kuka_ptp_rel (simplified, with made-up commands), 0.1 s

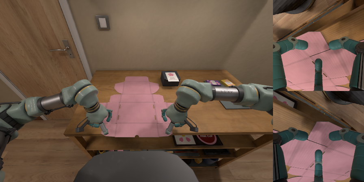R joints 86 47 -94 127 -125 96 142, 391 -172 32, 0 11 -99, 1 99 11, 48, tips 0 -32 133, 28 16 133, -28 16 133. L joints 68 44 -71 126 -139 118 128, 393 160 32, 0 -11 -99, 1 99 -11, 48, tips 0 32 132, 28 -16 132, -28 -16 133. Torso joints 298. Base. Head -1 42. Camera 109 -1 530, 74 -1 -67, -1 -100 0

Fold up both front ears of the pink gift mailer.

R: PTP_REL {A1 -1.15, A2 -0.40, A3 -0.46, A4 -0.32, A5 -1.09, A6 -0.75, A7 0.53}
R: GRIP(48.5)
L: PTP_REL {A1 -1.01, A2 -0.15, A3 -0.43, A4 -0.25, A5 -0.84, A6 -0.79, A7 0.18}
L: GRIP(48.2)
